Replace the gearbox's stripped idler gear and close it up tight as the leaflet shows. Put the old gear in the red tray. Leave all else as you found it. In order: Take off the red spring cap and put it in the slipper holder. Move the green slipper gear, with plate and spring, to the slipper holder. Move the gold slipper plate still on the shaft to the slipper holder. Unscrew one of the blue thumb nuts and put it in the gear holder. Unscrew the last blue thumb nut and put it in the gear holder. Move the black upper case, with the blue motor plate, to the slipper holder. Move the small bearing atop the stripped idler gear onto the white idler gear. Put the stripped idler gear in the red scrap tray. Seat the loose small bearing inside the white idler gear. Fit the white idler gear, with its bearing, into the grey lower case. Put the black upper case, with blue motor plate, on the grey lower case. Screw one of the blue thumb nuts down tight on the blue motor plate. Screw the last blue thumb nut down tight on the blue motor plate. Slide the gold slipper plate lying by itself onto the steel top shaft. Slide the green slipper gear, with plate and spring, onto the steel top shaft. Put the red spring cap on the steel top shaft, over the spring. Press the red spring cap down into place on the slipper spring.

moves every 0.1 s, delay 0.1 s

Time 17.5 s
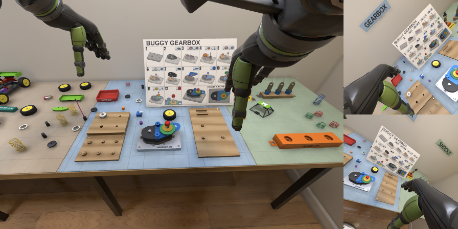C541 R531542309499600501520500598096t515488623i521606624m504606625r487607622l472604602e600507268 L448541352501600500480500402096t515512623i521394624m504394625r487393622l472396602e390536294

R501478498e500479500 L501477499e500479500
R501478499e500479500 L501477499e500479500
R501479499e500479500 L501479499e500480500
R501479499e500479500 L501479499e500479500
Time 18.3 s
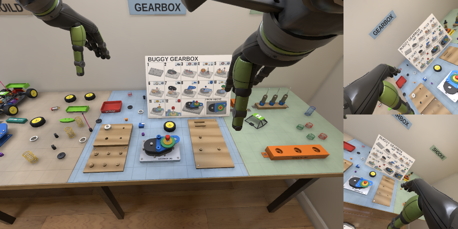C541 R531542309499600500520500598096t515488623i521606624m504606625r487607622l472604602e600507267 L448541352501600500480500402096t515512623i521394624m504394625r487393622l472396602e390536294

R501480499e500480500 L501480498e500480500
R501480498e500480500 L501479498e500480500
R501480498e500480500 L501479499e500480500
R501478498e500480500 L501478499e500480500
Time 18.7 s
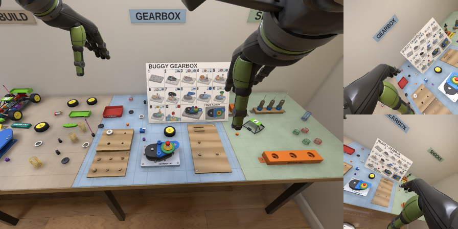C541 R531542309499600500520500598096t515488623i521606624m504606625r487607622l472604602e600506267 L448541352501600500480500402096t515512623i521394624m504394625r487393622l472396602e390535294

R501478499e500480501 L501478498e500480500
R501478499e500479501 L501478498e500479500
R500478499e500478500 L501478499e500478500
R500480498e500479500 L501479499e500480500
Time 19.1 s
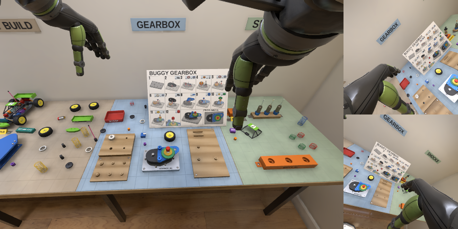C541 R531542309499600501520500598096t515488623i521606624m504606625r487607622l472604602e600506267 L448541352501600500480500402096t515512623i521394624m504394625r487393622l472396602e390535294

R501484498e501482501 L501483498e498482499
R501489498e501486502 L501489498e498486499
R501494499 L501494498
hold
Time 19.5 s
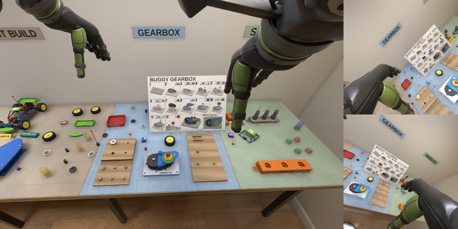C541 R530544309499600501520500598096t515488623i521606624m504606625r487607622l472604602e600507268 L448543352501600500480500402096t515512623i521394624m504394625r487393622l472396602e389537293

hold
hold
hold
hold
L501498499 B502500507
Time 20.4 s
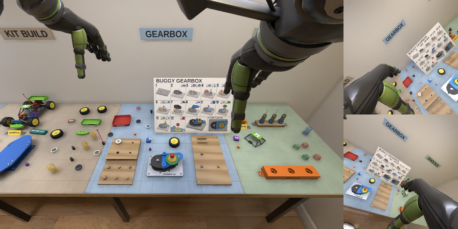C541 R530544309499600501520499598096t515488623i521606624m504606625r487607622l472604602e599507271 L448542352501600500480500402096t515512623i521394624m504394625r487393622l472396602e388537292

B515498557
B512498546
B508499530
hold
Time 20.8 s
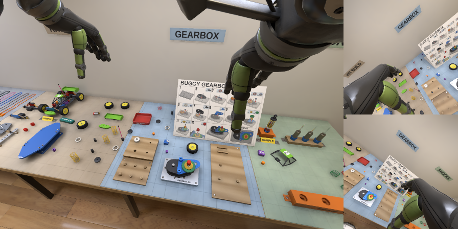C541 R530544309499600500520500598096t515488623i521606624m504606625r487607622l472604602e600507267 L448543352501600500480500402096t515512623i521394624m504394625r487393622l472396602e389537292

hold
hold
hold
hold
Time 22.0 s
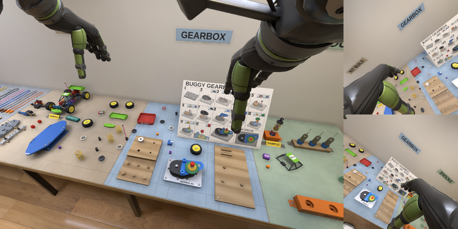C541 R530544309499600501520500598096t515488623i521606624m504606625r487607622l472604602e600507268 L448542352501600500480500402096t522508624i521393624m504393625r487393622l472396602e389537293

Lt527413457i505469475m500464481r496475486l491488490
Lt492429459i503484484m500473482r496475482l489482483
Lt479459476i501495494r497485487
Lt485484491i499500500m501497497r499496496l497496495
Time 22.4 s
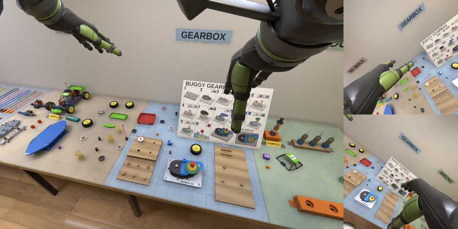C541 R530544309499600500520500598096t515488623i521606624m504606625r487607622l472604602e600507267 L448542352501600500480500402045t575415585i527358599m504353608r484364607l464385595e389537293

Lt494499501i496512512m500513510r500505504l499498498
Lt494515510i490543528m499555521r501529517l501513510
Lt487530512i491574527m500594496r504577509l507549514
Lt475540505i496576513m502586462r507591471l515576490
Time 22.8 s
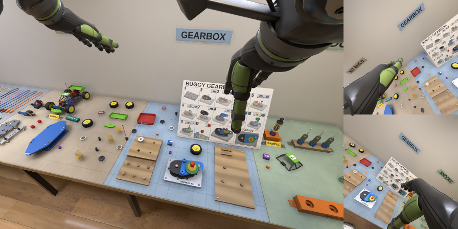C541 R530544309499600501520500598096t515488623i521606624m504606625r487607622l472604602e600507268 L448542352501600500480500402007t556409585i519385620m503388624r483380615l462388597e389537293

Lt470539495i500549500m504546454r506564450l514562461
Lt479528494i500520497r503521460l514525457
Lt488513495m500502492
Lt496504497m500501495r500500494
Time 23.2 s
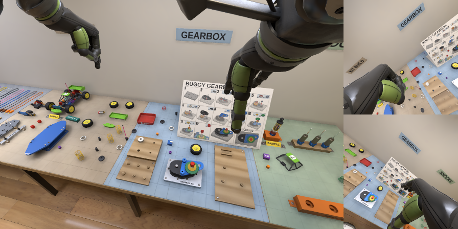C541 R530544309499600501520500598096t515488623i521606624m504606625r487607622l472604602e600507268 L448542352501600500480500402000t527450584i516447626m506456579r490460573l478461567e389537293

Lt499502499i500503499r500500496l500500497
Rr500497501 Lt498502499
Ri501500500m501500500r500476499l501488505 Lt498502499i501504499l500500499
Ri502500500m502500500r501442481l505457504
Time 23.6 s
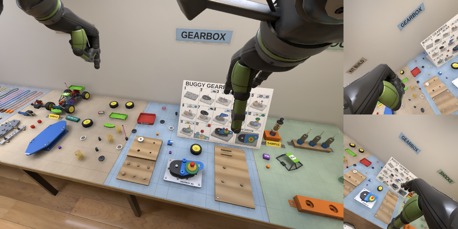C541 R530544309499600501520500598096t515488623i521606624m504606625r487604622l472604603e600507268 L448542352501600500480500402000t522455581i517450625m506457574r490460567l478461559e389537293

Ri502500500r502441455l507438480
Rr503464451l505452456
Rl503480459
hold
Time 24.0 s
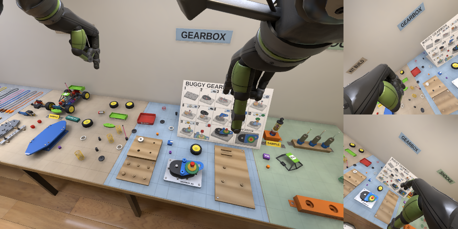C541 R530544309499600501520500598096t515488623i523606624m506606625r490539575l479538574e600507268 L448542352501600500480500402000t521456581i518452625m506457574r490460567l478461559e389537293

Rr500500497l500501492
R501501499r500500498
R502506500500499500500r500500498
R503514502500498500500r500500498
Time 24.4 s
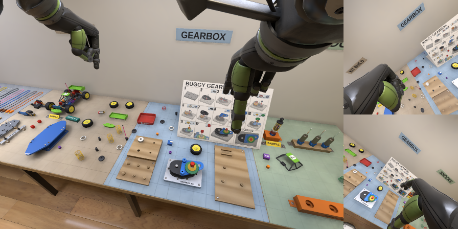C541 R530544309499600501520500598096t515488623i523606624m506606625r490539569l479539561e600507268 L448542352501600500480500402000t521456581i518452625m506457574r490460567l478461559e389537293

R505527505500497500500
R506537508500495500500
R507544510500494500500r500501499
R507548511500494500500
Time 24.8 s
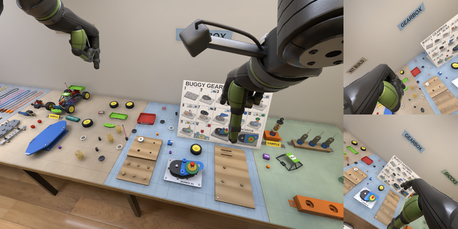C541 R532555312500600500515500599096t515488623i523606624m506606625r490539568l478539560e603513270 L448542352501600500480500402000t521456581i518452625m506457574r490460567l478461559e389537293

R506548511500494500500r500501499e511526508
R506548510500494501500e511526506
R506548510500494501500
R507548510500494500500
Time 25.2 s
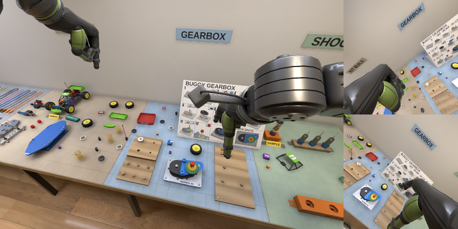C541 R534576317500600500506500600096t515488623i523606624m506606625r490540566l478539560e608525274 L448542352501600500480500402000t521456581i518452625m506457574r490460567l478461559e389537293

R507547511501495500500
R506543510501495500500
R505536508500496500500e504521503
R504528506500497500500e503515502
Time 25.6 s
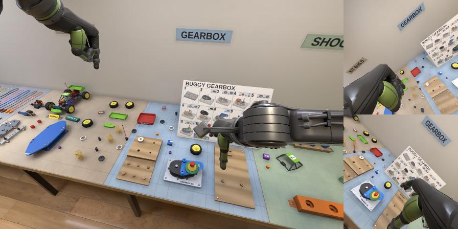C541 R537599323500600500497500600096t515488623i523606624m506606625r490540566l478539560e611540277 L448542352501600500480500402000t521456581i518452625m506457574r490460567l478461559e389537293

R503518503501498500500e502510501
R502510501501498500500
R501504500
hold
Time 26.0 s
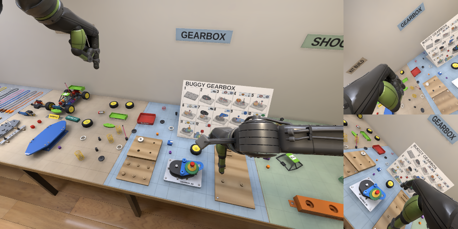C541 R538606325500600500494500600096t515488623i523606624m506606625r490540566l478539560e612543277 L448542352501600500480500402000t521456581i518452625m506457574r490460567l478461559e389537293

R501499499
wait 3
R501498498
hold
R501498498
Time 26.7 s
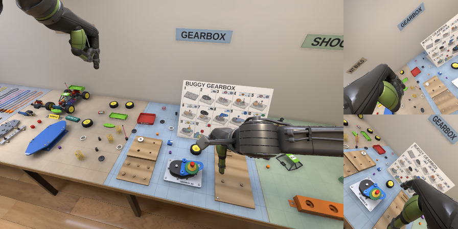C541 R538606325500600500494500600096t515488623i523606624m506606625r490540566l478539560e612543277 L448542352501600500480500402000t521456581i518452625m506457574r490460567l478461559e389537293

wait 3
L501499499
L501500501501501501500
L502501503503501501500
L502502505505502502500
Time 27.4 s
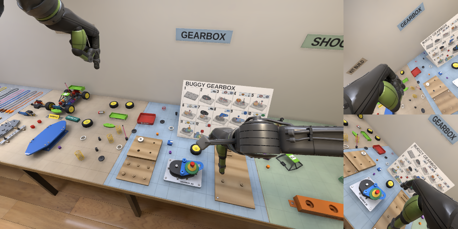C541 R538606324500600500494500600096t515488623i523606624m506606625r490540566l478539560e612543277 L448543353500600502479502402000t521456581i518452625m506457574r490460567l478461559e389537293

L502503508507503503500
L503505510508504503500
L504505512510505504500
L505506514512506505500e497503497
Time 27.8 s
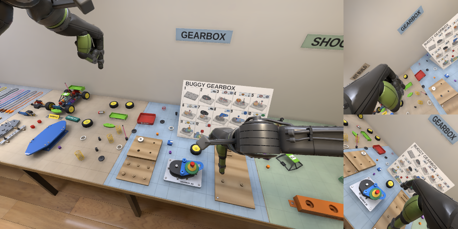C541 R538606324500600500494500600096t515488623i523606624m506606625r490540566l478539560e612543277 L448545357496599511474510404000t521456581i518452625m506457574r490460567l478461559e388538293

L506507515514507506500e496503496
L508506514516509507500e495506496
L510507514517512509500e496507497
L512507513518513510500e495508496
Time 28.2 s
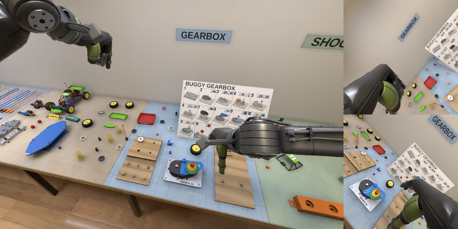C541 R538606324500600500494500600096t515488623i523606624m506606625r490540566l478539560e612543277 L451548365489594533461527412000t521456581i518452625m506457574r490460567l478461559e387540292

L514507511520515512500e495509496
L518507507521518514500e495510496
L521506503522520515500e494508494
L525507498524522517500e493509493
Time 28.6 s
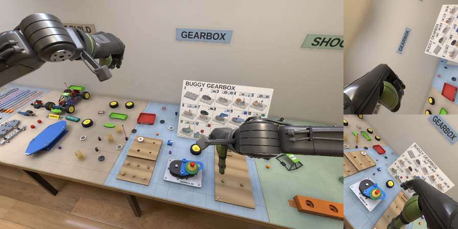C541 R538606324500600500494500600096t515488623i523606624m506606625r490540566l478539560e612543277 L457551371484577562435539435000t521456581i518452625m506457574r490460567l478461559e385544290

L529507491526525519500e494509493
L534509483527527521500e493510493
L536510476529529522500e495508493
L535511471531529524500e494507492
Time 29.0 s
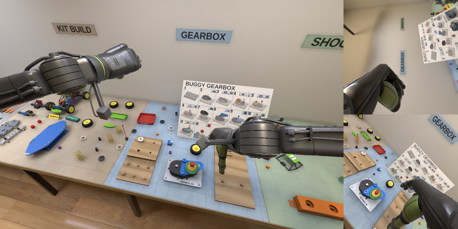C541 R538606324500600500494500600096t515488623i523606624m506606625r490540566l478539560e612543277 L471554367496543590407532481000t521456581i518452625m506457574r490460567l478461559e382548287

L531508470533526525500
L525504474536522527500
L518500482539516528500
R501499499 L512495489542511529500
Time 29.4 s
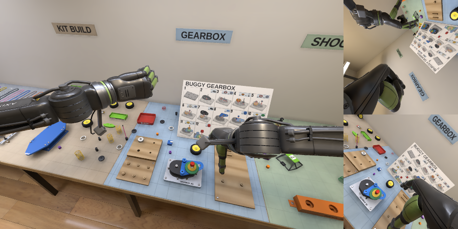C541 R538606325500600500494500600096t515488623i523606624m506606625r490540566l478539560e612543277 L484555356523497597403492523000t521456581i518452625m506457574r490460567l478461559e380551284

L509492493544508530500e501497501
L509493493546506531500e501496502
L510495491547506531500e502499503
L512498488547506530500e503499504
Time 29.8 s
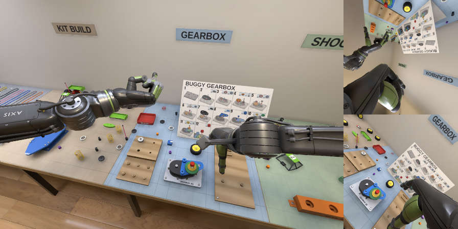C541 R538606325500600500494500600096t515488623i523606624m506606625r490540566l478539560e612543277 L489552352550450571426433505000t521456581i518452625m506457574r490460567l478461559e380551285

L513503485548507530500e503498504
L513507483547507530500e502499503
L512511481547507530500e501499502
L511517480547508530500e500499501
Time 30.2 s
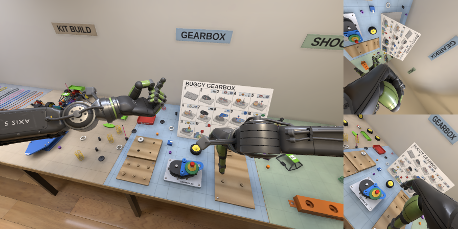C541 R538606324500600500494500600096t515488623i523606624m506606625r490540566l478539560e612543277 L495554344577443530454419463000t521456581i518452625m506457574r490460567l478461559e381550286

L510521481546509530500
L509525483545509529500
L507528484544510528500
L504531485542510527500
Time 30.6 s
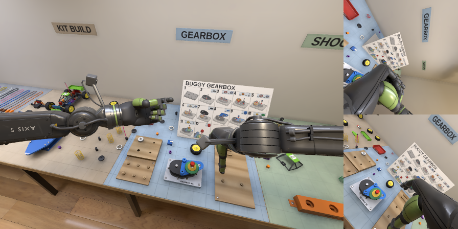C541 R538605324500600500494500600096t515488623i523606624m506606625r490540566l478539560e612543277 L499565336597477488477446419000t521456581i518452625m506457574r490460567l478461559e382549287

L501533487541511526500
L498532490540511525500e502498502
L496533492538511524500e501498503
L494531495536511523500e502498503
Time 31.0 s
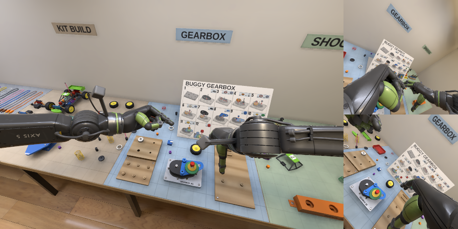C541 R538606325500600500494500600096t515488623i523606624m506606625r490540566l478539560e612543277 L498582331592527472474492404000t521456581i518452625m506457574r490460567l478461559e382550287

L493530497535511522500e502498503
L492527499532511521500e503499503
L491527501531511520500e502498503
L490524502528511519500e502500502
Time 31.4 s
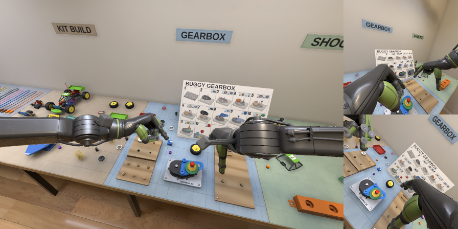C541 R538606325500600500494500600096t515488623i523606624m506606625r490540566l478539560e612543277 L494597331572567482455525415000t521456581i518452625m506457574r490460567l478461559e382550288

L490520503526510517500
L490518504523510515500
L491515504520509514500
L492512505518508512500
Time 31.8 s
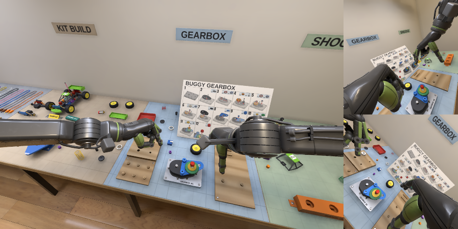C541 R538605324500600500494500600096t515488623i523606624m506606625r490540566l478539560e612543277 L488606334552585500435540436000t521456581i518452625m506457574r490460567l478461559e383549288

L493510504516507511500
L494508503513505509500
L496506502510504507500
L497504501508503505500
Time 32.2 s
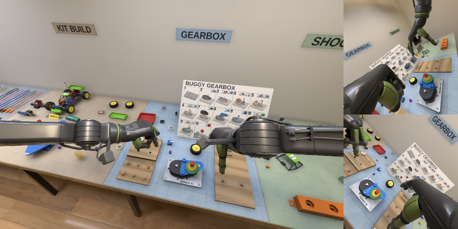C541 R538605324500600500494500600096t515488623i523606624m506606625r490540566l478539560e612543277 L485611336539591515423541451000t521456581i518452625m506457574r490460567l478461559e383549288

L498502501505502503500
L499500500502501502500
L500499499501501501500
L501499498
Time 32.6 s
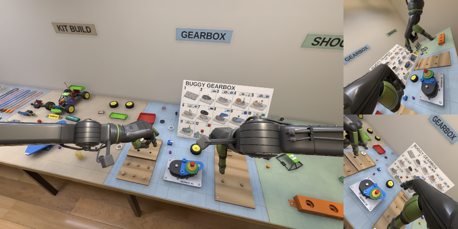C541 R538605324500600500494500600096t515488623i523606624m506606625r490540566l478539560e612543277 L483612337536591519420540456000t521456581i518452625m506457574r490460567l478461559e383549288

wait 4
L501498498
hold
hold
hold
R495503501t500509501i500488501m500491500 L506501498
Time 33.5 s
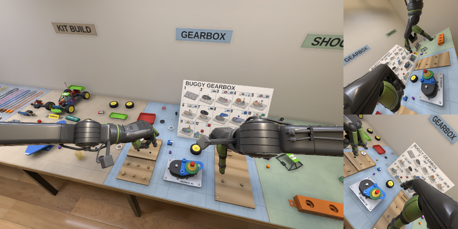C541 R538605324500600500494500600096t515488623i523606624m506606625r490540566l478539560e612543277 L484612337536591519420541457000t521456581i518452625m506457574r490460567l478461559e383549288

R488507503t500512501i500485501m500488500 L513504497
R479514507t500514501i501487500m500488500 L524509496
R472520510t500512500i501489500m500488500 L533512496
R471523509t500512500i500488500m500488500e472513524 L540516495e523540524
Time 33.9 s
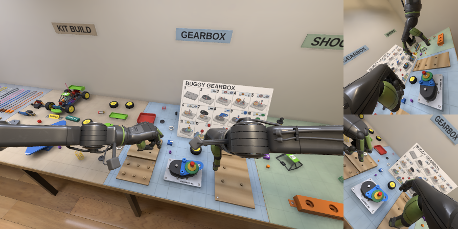C541 R533609327500600500494500600078t515500624i523591625m506595625r490540566l478539560e607545282 L489614336536591519419541457000t521456581i518452625m506457574r490460567l478461559e385554292

R476521507t500512500i500488500m500488500e475512519 L541518495e524546520
R484515504t500511500i500488500m500488500e483510512 L535518494e524544514
R491509502t500510500i500488500m501488500 L528514495e520537508
R497504500t500509500i500495500m501488500 L519510496e514526504
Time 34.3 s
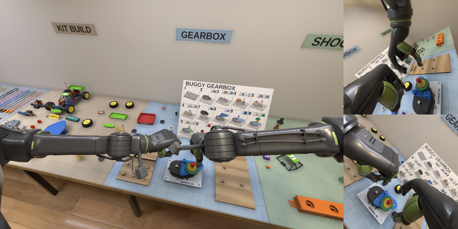C541 R522619330500600500494500600044t515516624i524574625m506577625r490540566l478539560e596551290 L507623334536591519420541457000t521456581i518452625m506457574r490460567l478461559e397576301

Rt500509500i500495500m500495500 L511507498e508517501
Rt500503500m500496500 L505503498e504508500
R500499499t500503500i500498500
Rt501508498i499495499m500494498r500500499l501500499
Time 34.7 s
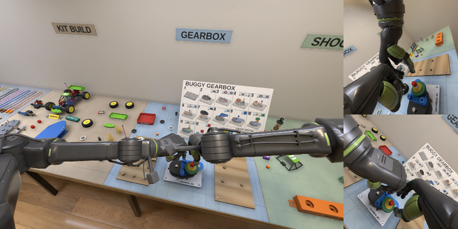C541 R521620330500600500494500600029t515524625i524568626m506569625r490540566l478539560e596551291 L511626333536591519420541457000t521456581i518452625m506457574r490460567l478461559e399580302

Rt500501500i500499500m500499500
Rt500499500i500501500
hold
Rt500499500
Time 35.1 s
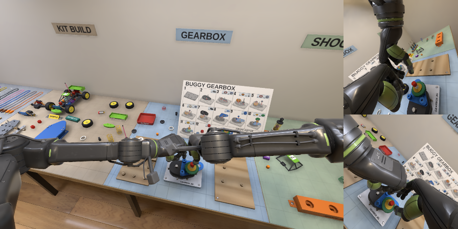C541 R521620330500600500494500600024t515527624i523566625m507567625r490540566l479539559e596552291 L511626333536591519420541457000t521456581i518452625m506457574r490460567l478461559e399580302

Ri500501500r500500501
R501500499 L501500499500499500500m500499500
R501504499 L502504497501498499500
R501508500 L503508495502498498500e501522491
R500511501 L504511493503497496500e502536482
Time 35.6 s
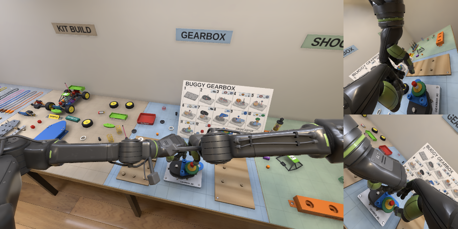C541 R522621330500600500494500600026t515526624i523567625m507567625r490540566l479539559e596552291 L511627333536591520421542456000t521456581i518452625m506456574r490460567l478461559e399582301

R500513501i501501500 L505513493503496496500m500500501e504550470
R500513501 L505514493503495496500e509558460
R500514500500501501500 L503515495503495496500e512556455
R500515500 L501516496503496497500e513545458
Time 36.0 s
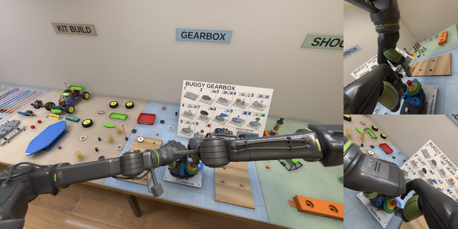C541 R522627331500600500494500600026t515526624i524568625m507567625r490540566l479539559e595557291 L514633331541587526426548453000t521456581i518452625m506456575r490460567l478461559e403607284

R501514500500500500500i499499500 L501515497502497498500e511531468
R501511499 L501512498e507516482
R501506499 L500507499m500500499e503506492
R500502499 L500503499e501502498
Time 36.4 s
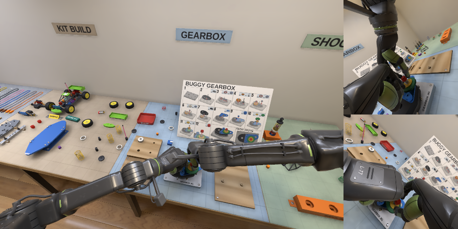C541 R522632332500600500494500600026t515526624i524568625m507567625r490540566l479539559e595560292 L514638330542586529429551451000t521456581i518452625m506456575r490460567l478461559e406615276

hold
hold
hold
Rt500510500i500490500m500495500 L500500499
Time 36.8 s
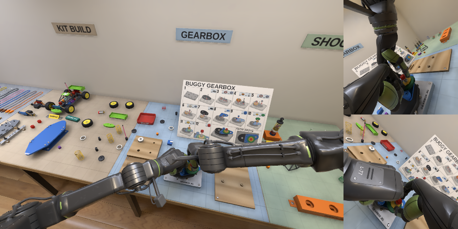C541 R521633332500600500494500600026t515526624i523567625m507567625r490540566l479539559e594560292 L514639330542586529429551451000t521456581i518452625m506456574r490460567l478461559e406615275

L500502499
Rt500504500i500495500m500494500 L500504499
Rt500499500i500499500m500494500 L500505499
Rt500503499i500497499m500499499r500500499 L500506499
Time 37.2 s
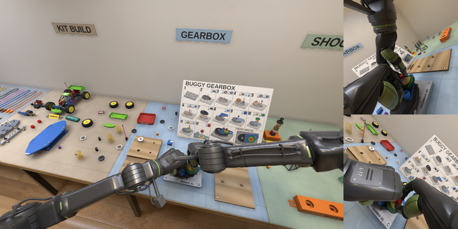C541 R521633332500600500494500600013t515533624i524560626m507562626r490540566l479539559e594560292 L514640330542586529429551451000t521456581i518452625m506456574r490460567l478461559e406616275

Rt501510497i499494498m500498498r500500498l500501499 L500508499m500500501
Ri499494498m499496497r500500497l500500497 L499512499e503505493
Rr500500497 L499515499
Rt500507498i499494498r500500497l501500497 L500518499i500501500m500501500
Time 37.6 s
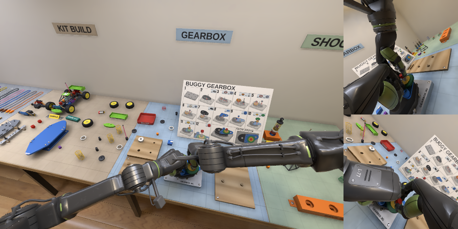C541 R522633332500600500494500600010t516535624i524559625m506561625r490540564l479539557e595560292 L514641330544585530430553452000t521456581i517451625m506456575r490460567l478461559e406617273

Rr500500497 L500519500i500502499
R502499500r500500497l501501498 Li500503499
R502498501r500500497l500500498 Li500503499m500499500
R502497501 Lm500499500
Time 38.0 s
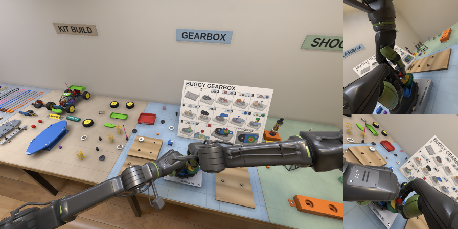C541 R522633332500600500494500600010t515535624i524559625m506561625r490540561l479539555e595560293 L514642331545584531431554453000t521456581i517449625m506457575r490460567l478461559e407617273

R502497500t500509497i499493498r500501497l500500498 Li500504499
R502497500t500507498i499494498m500497499l500501498
R502496501t500508498m500496499 Li501505499
R502496501t500507498r499501499l500501499 Li501507498
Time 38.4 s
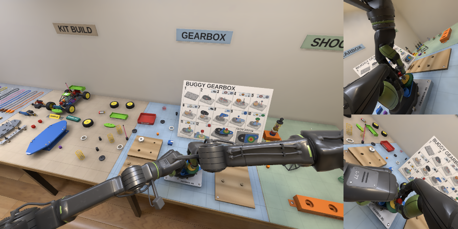C541 R522631332500600500494500600009t515535624i524558625m506561625r491541557l479540552e595559293 L514642331545584531431554453000t521456581i517449626m506456575r490460567l478461559e407617273

R502497501l500501499 Li501508497
R501498501i499496499m500497499r499501499 L502518500i501509497
Rt501508498r500502499l500501500 Li501507498
Li501506498
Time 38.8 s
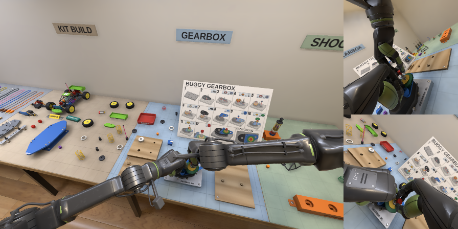C541 R522630332500600500494500600009t515534624i524558625m506560625r490542556l478541551e595559293 L514642331545584531431555453000t521456581i517450625m506456575r490460567l478461559e407617273

Li501507497
Li501509497
hold
R502501502 Li501509497
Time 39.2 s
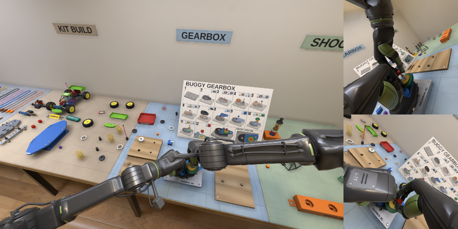C541 R522630332500600500494500600009t515535624i524558625m506561625r490543556l478542551e595559293 L514642331545584531431555453000t521456581i517449625m506456575r490460567l478461559e407617273

R503501503 Li502510496
R502501502
Li502511496
Li502511496
